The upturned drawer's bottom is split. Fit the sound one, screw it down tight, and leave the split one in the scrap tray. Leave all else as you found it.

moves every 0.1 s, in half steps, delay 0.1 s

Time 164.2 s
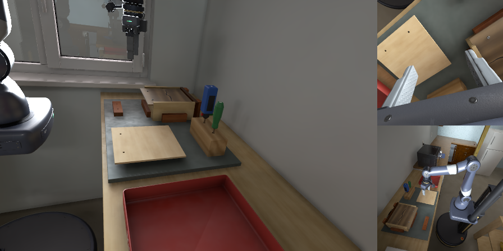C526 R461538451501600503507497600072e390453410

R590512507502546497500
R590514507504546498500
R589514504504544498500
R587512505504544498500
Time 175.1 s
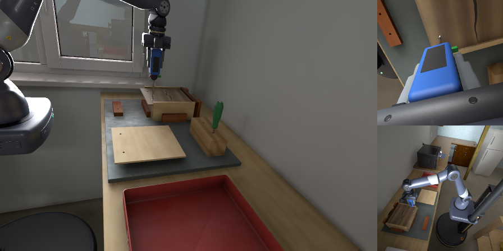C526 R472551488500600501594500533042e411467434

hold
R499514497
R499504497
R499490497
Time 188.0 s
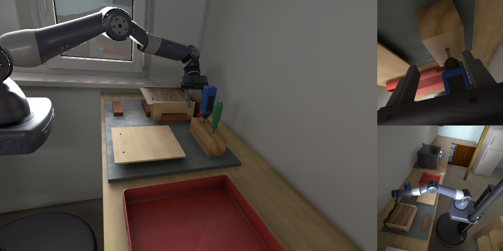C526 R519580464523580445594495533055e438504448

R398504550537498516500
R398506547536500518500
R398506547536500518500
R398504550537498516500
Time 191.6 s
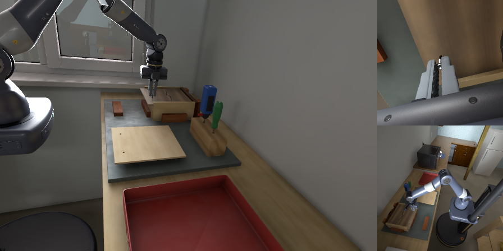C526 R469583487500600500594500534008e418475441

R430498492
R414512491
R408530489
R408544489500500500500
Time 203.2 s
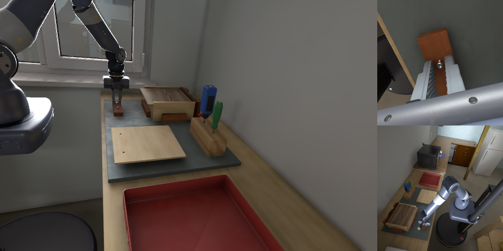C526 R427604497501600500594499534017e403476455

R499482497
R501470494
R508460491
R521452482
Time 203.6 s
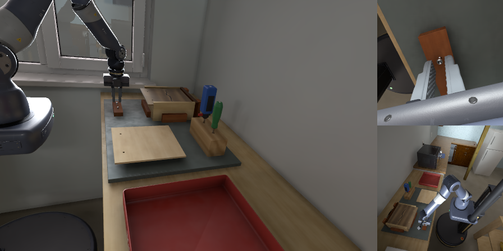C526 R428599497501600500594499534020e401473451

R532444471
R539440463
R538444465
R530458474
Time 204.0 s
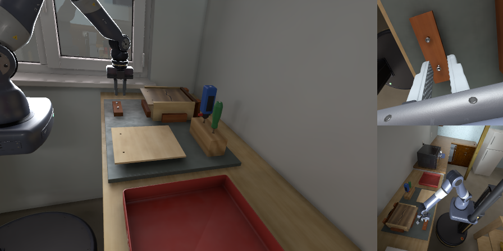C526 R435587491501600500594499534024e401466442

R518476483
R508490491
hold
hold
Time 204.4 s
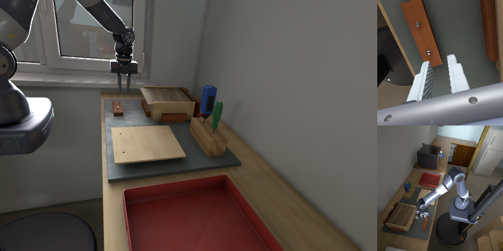C526 R439583488500600500594500534024e401465439

hold
hold
B498501500
B488502500
B473505500
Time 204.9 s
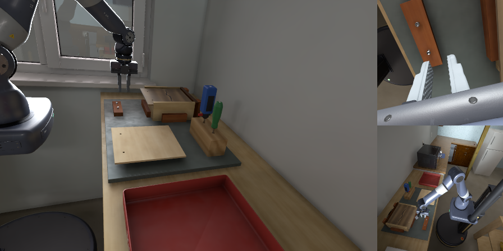C526 R437583488500600500594500534024e399465439

B459508500
R494496499 B450510500
B447511500
B450510500
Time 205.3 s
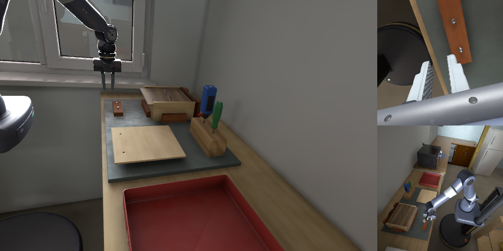C526 R416582485501600500594499534024e378465436

B457509500
B470506500
B485503500
hold
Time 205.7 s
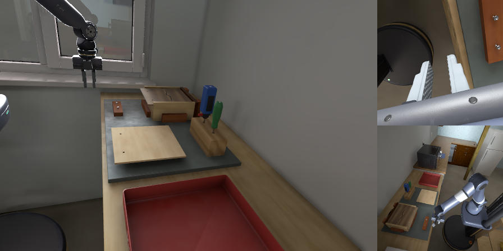C526 R401582483501600500594499534024e365465434

hold
hold
hold
hold
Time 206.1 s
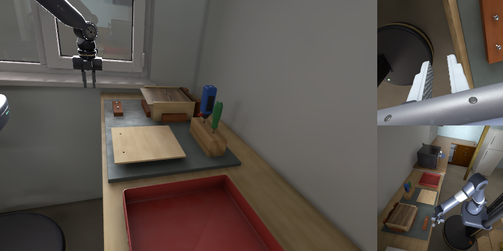C526 R402582483501600500594499534024e365465434

hold
R504504505506498499503
R509510515512498496500
R519516531519496493500
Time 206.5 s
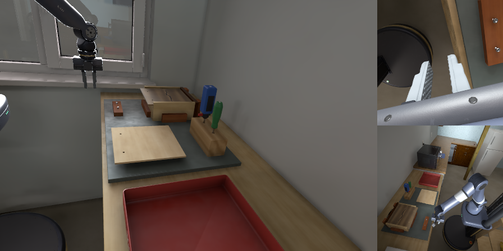C526 R403584485502600504594497534027e365465435

R527522543526494488500
R543526553533494481500
R556526554538496474500
R569522548537498467500
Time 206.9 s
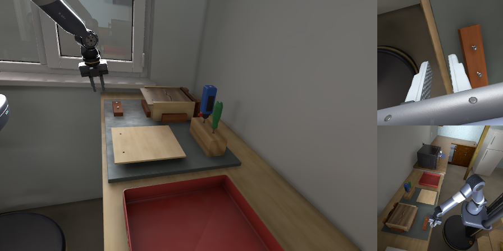C526 R412589496515595527590476535027e369469438

R575514535532502464500
R561506519525502468500
R539498510517502477500
R532496506513502482500
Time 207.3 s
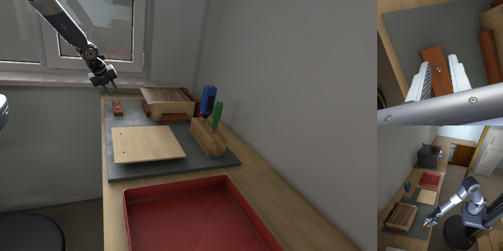C526 R425591501536583543582450527027e374473440

R535498501512504481500
R539498498511504479500
R550492496512506470500
R563488490514508462500
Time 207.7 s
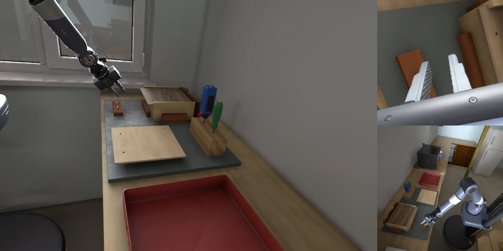C526 R435591502551571548573434520027e377476442

R566482478512512458500
R563478466509514456500
R559474454504516455500
R556472445500520455500
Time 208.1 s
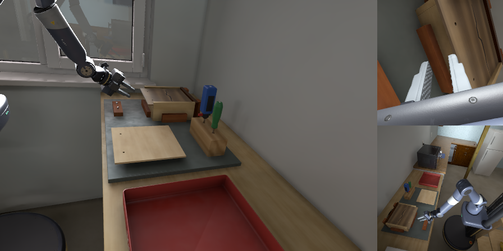C526 R449586495575547546549413510027e382481444

R545474443497520460500
R536476447495518466500
R523484460496514476500
R513488475497508486500
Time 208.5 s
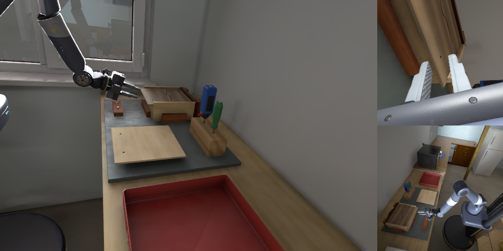C526 R457582484590528534527404508027e385485445

R506494487497504493500
R500498496499502497500
R498498499
hold
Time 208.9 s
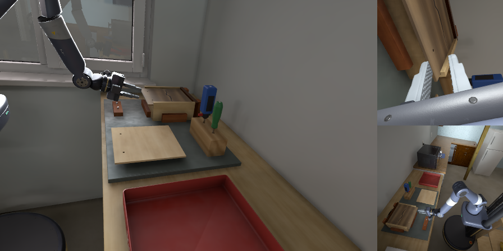C526 R457581483591526532524403509027e386486445

R499500497501500498500
R501506498501500494500
R506512501505500489500
R511520502508498479500
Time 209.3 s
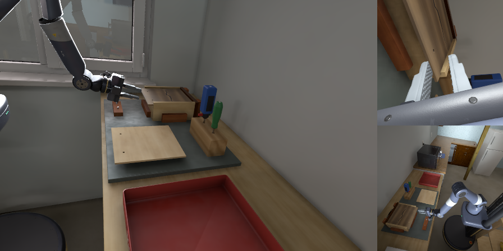C526 R458583483592521532520402507027e387489447

R515528502511498471491
R518530504511498474500
R522522507507498481500
R531512507505500489500
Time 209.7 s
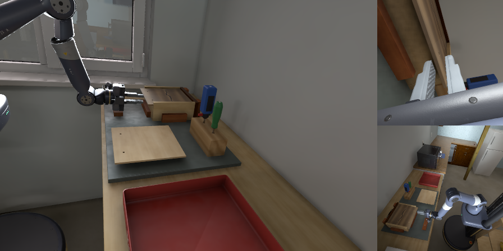C526 R462589485594502535502400501018e395505452

R534504510
R525500509
R516500505
R507498500
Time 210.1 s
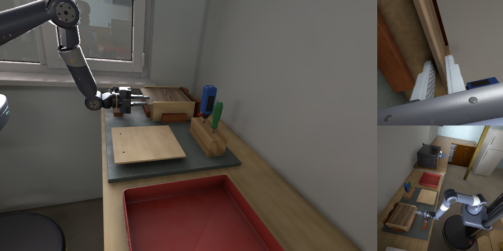C526 R468590487594500534500400500018e397508451

hold
hold
R499498497500500500482
hold
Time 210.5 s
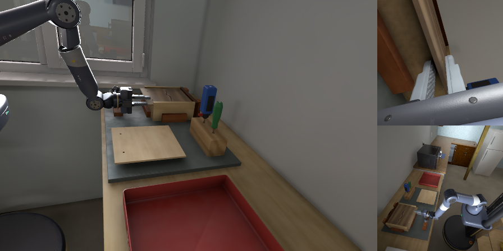C526 R469590487594500534500400500013e397508451

hold
hold
R498498499
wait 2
R495498497
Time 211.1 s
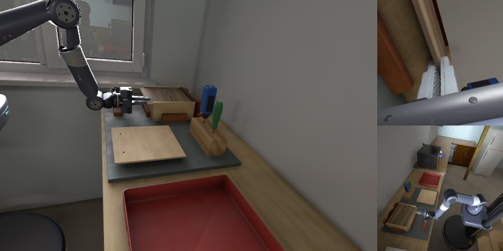C526 R469590487594500534500400500005e397508451

R492498495
R482498491
R471498486
R457498482
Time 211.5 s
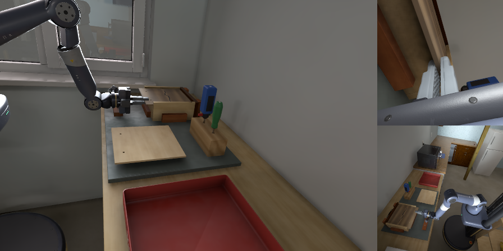C526 R465589486594500534500400500005e396507452

R446500478
R436500474
R428500472
R425500469
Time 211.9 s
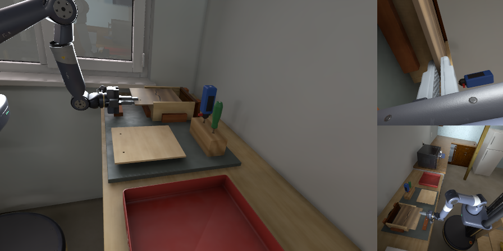C526 R452589481594500535500400500006e392505455

R425500469
R427500469
R425500469
R425500469
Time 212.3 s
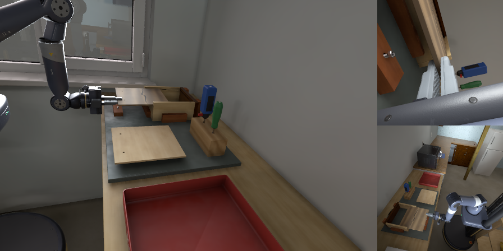C526 R435589475594500535500400500006e386505461

R426500471
R433498472
R440494472
R460484466500504500500
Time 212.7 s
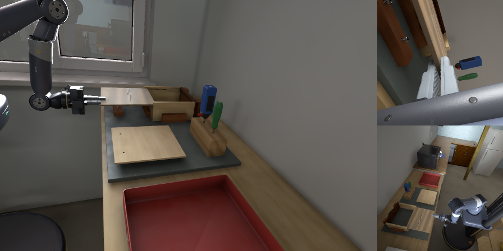C526 R420589469594500535500400500005e377508468

R485474460500510500500
R511462448503518499500
R534458434503524499500
R554464418502530501500
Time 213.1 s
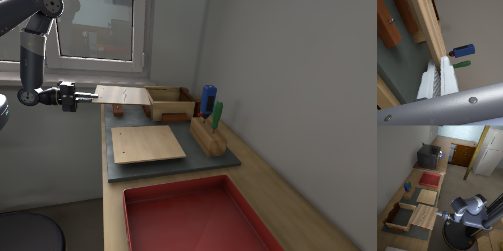C526 R421582458597501523501400500005e377500464

R564472408503534502500
R570486400505538503500
R572496392504542505500
R573500390504542505500
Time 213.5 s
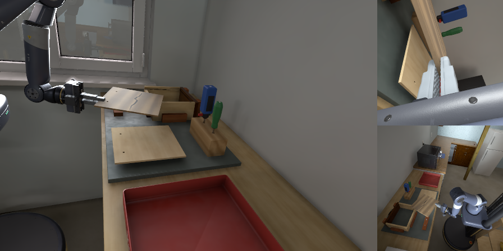C526 R436579436600505493505400498005e388493450

R572500392504540505500
R572500389504542505500
R571500391504542505500
R570500393504542505500
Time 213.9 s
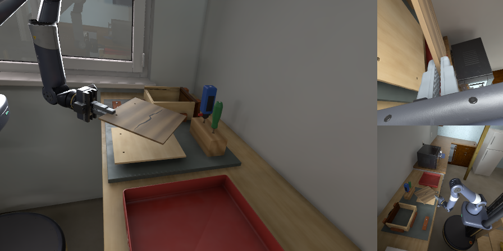C526 R452580412592511462509401493005e398489433

R570500393504542505500
R567500396504540505500
R568500394504540505500
R567500396502540504500
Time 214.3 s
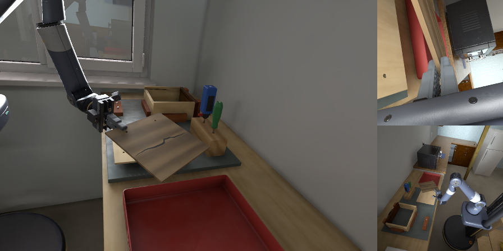C526 R467580388574517435511402487005e404488419

R566498398502540504500
R560498408502536504500
R552498421502530504500
R535498444502522501500
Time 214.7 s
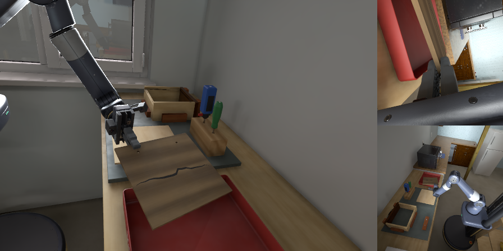C526 R480581367552522417512402481005e410493408

R521498466500514500500
R510498485
hold
hold
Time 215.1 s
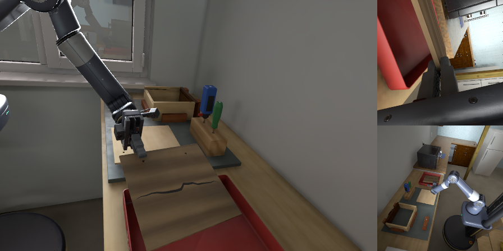C526 R483581362546523414511403480005e412495406

R499498502498500496500
hold
hold
R498496499
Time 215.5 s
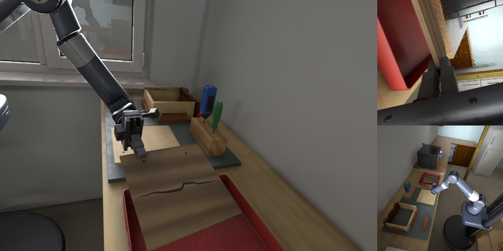C526 R483581363546522414511402481005e412496406

hold
hold
R499496502
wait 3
R506498490499502497500
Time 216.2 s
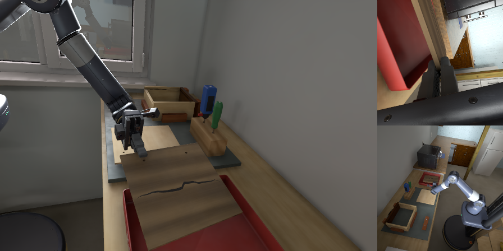C526 R483581363546522414511402481005e412496406

R517498477501504498500
R533500459500508500500
R545502448501510498500
R552504440503512499500
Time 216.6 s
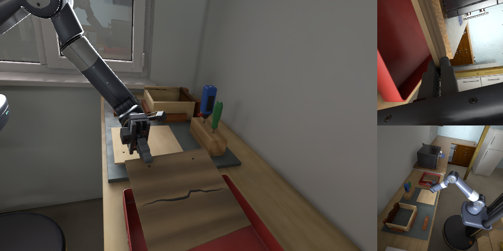C526 R490582355541523412510403479005e415500402

R550502439503512499500
R547506444504510500500
R538512455509506501500
R524520470514504504500
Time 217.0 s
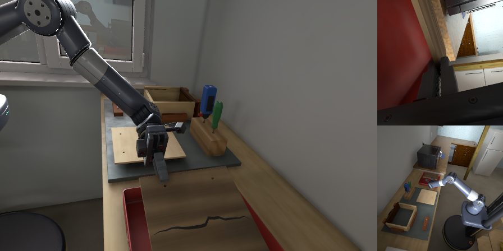C526 R500584343533529410510404473005e419509395

R510526485519502507516
R502534497524500508500
R498536503524498508500
R495540508525498509500
